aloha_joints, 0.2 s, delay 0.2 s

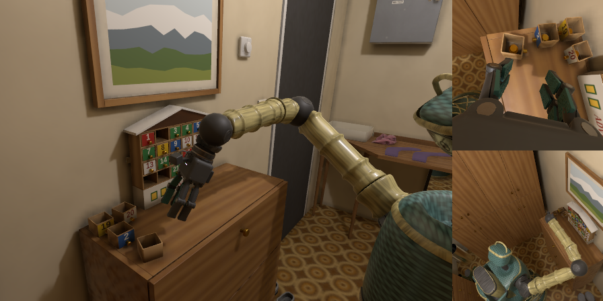R joints 127 31 78 108 -74 -64 33, 696 67 93, 36 33 -87, 69 -72 0, 64. Torso joints 387. Camera 368 634 468, 30 -90 -32, -94 -33 3
[2.215, 0.545, 1.367, 1.884, -1.283, -1.113, 0.581, 0.57, 0.387]

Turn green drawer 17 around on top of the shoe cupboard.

[2.160, 0.479, 1.407, 1.837, -1.256, -1.074, 0.443, 0.57, 0.388]
